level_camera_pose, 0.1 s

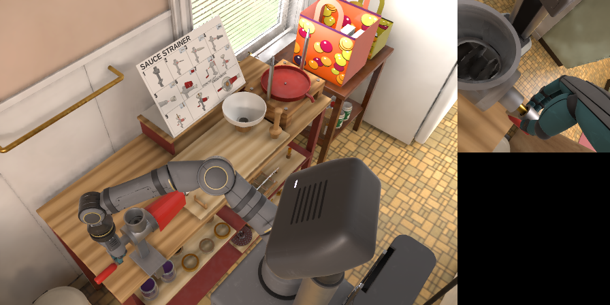R -324 1047 484, -38 89 26, 63 45 -63, 17, tips 10 24 104, 16 54 105, 4 55 105. Base. Camera 1220, 0 78 63, 100 -1 0
R419762371462589526563545437017t500500500i500500500m500500500 B500500500

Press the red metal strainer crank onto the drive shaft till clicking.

R419762371462589526563545437002t505524491i500482493m500491497
